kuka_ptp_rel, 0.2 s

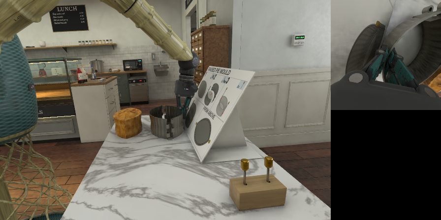R joints 121 19 27 80 -37 -62 -60, 845 -215 67, -16 1 -99, -98 11 16, 5. Torso joints 666. Camera 585 -1006 316, 22 94 -26, 97 -24 -6

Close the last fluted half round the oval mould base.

PTP_REL {A1 -0.16, A2 -0.03, A3 0.01, A4 -0.12, A5 -0.01, A6 0.05, A7 -0.03}
GRIP(0.0)
SET_torso({t1 1.0})
